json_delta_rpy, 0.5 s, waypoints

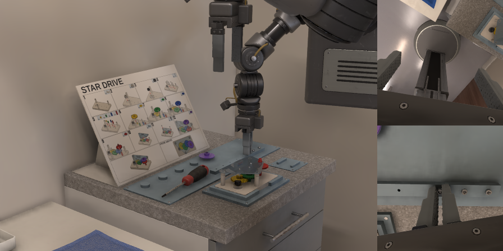R 408 -471 23, 0 0 -100, -5 -100 0, 8. L 315 38 394, 0 0 -100, 0 -100 0, 110. Camera -27 1119 593, 35 -89 -29, -93 -37 0

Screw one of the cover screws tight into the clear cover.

{"right": {"position": {"x": -0.4, "y": 7.9, "z": 25.3}, "rotation": {"roll": 0.0, "pitch": 0.0, "yaw": 22.9}, "grip": 0.00}, "left": {"position": {"x": -0.2, "y": 0.1, "z": 0.0}}}
